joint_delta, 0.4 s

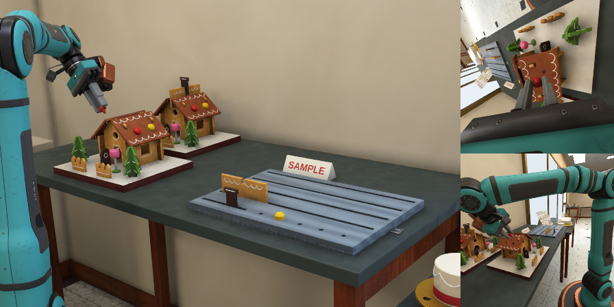R joints -57 0 98 -30 109 40, 425 365 170, 16 -63 -76, -19 74 -65, 20. Camera -232 -1210 474, 55 79 -27, 81 -58 -4

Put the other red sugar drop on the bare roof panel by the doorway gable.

R503505526506471515499
